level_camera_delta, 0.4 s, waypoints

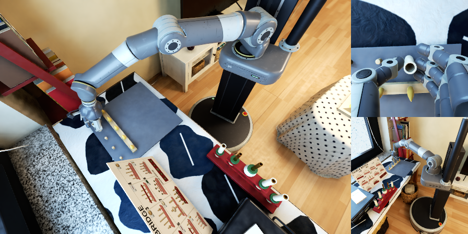R -464 763 394, -25 95 -19, -61 0 79, 19, tips 0 -22 176, 30 21 178, 0 21 178, -30 20 177. Base. Camera 831, -4 87 50, 100 4 0

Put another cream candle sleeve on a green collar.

R500487500500500500484t500504499i500497500m500495499r500498500 B500500500
